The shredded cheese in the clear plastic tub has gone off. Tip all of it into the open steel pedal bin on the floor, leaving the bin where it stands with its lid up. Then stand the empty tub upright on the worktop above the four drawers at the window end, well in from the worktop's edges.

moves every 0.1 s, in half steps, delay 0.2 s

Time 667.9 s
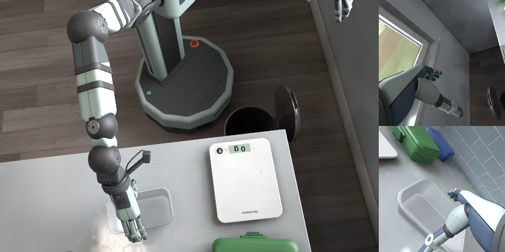C567 R445731287507600505520503402081t513469589i517610590m503611591r489611588e427664379 L569691405500600501423500564081t513510603i518411604m503411605r489410602e530647488

Re538502495
R501498504e538506492
Re537508491
R500498503e537514488
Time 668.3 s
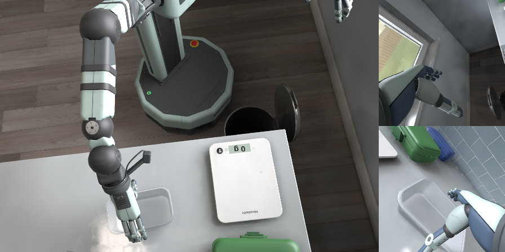C567 R445731287507600505520503402081t513469589i517610590m503611591r489611588e435663379 L569691405500600501423500564081t513510603i518411604m503411605r489410602e530647488

R500498503500500500500e535518487
R500500503e534522485
Re531524483
R500500503e528526483
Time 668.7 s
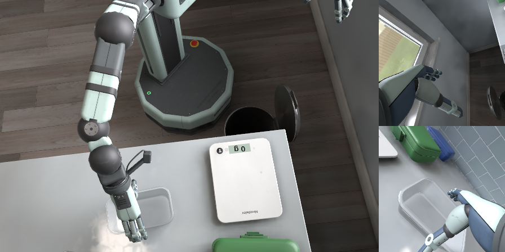C567 R445731287507600505520503402081t513469589i517610590m503611591r489611588e443665378 L569691405500600501423500564081t513510603i518411604m503411605r489410602e530647488

R501496504e522524486
R501482504e507512493
R499464504e493498502
R499438507
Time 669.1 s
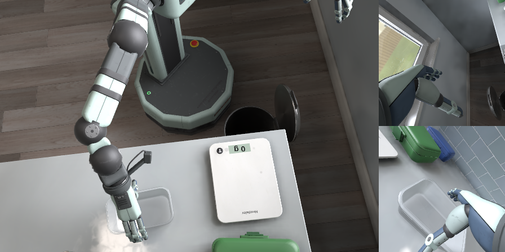C567 R446731287507600505520503402081t513469589i517610590m503611591r489611588e449669375 L569691405500600501423500564081t513510603i518411604m503411605r489410602e530647488

R497418514
R498408534
R496410555
R497420575
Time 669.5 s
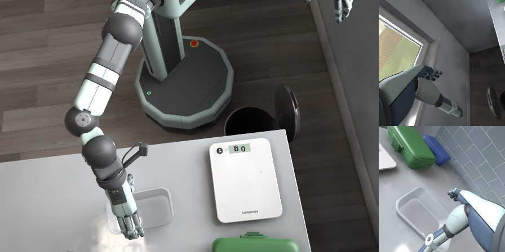C567 R445715290507600505520503402081t513469589i517610590m503611591r489611588e446663380 L569691404500600501423500564081t513510603i518411604m503411605r489410602e530647488

R497434578e529456553
R497452567
R498468545
R497484523
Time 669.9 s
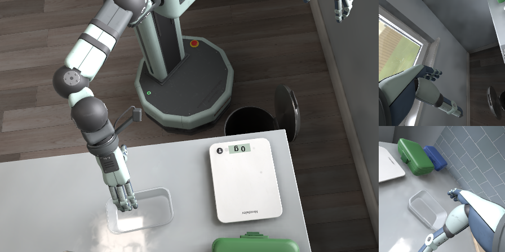C567 R445701303507600504520503402081t513469589i517610590m503611591r489611588e450654389 L569691405500600501423500564081t513510603i518411604m503411605r489410602e530647488

hold
hold
hold
hold
